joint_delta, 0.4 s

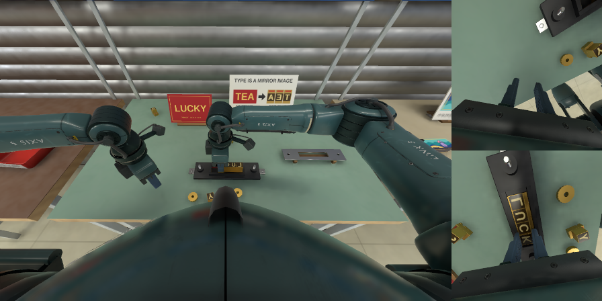R joints 79 13 -93 96 -101 85 -6, 404 17 43, 0 2 -100, -100 0 0, 21. L joints 93 62 -104 133 -97 81 -153, 324 217 85, 0 -1 -100, -70 -71 0, 32. Torso joints 364. Base. Head 0 51. Camera 106 0 487, 63 0 -77, 0 -100 0

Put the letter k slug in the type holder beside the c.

R497506499502497496496479 L500499500500500500501500 B500500500
